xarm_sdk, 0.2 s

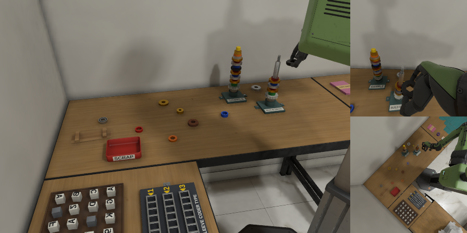R 339 -331 250, 31 24 -92, 61 -79 -1, 29, tips 17 17 111, 16 76 111, 6 45 63, -10 43 56. Base. Camera -193 675 704, 66 -50 -56, -62 -79 -2
arm.set_servo_cartesian([338.5, -330.5, 250.3, -179.5, -23.1, 37.3])
arm.set_gripper_position(253)
arm.move_thumb(17.1, 17.0, 111.0)
arm.move_index(15.6, 76.4, 110.7)
arm.move_middle(6.3, 44.7, 62.9)
arm.move_ring(-9.9, 43.4, 55.9)
base.move(0.0, 0.0, 0.0)

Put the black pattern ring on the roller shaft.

arm.set_servo_cartesian([376.4, -345.3, 279.5, -183.5, -25.3, 39.0])
arm.set_gripper_position(121)
arm.move_thumb(18.0, 24.7, 109.3)
arm.move_index(16.5, 69.3, 108.7)
arm.move_middle(6.3, 44.8, 62.9)
arm.move_ring(-9.9, 43.5, 56.0)
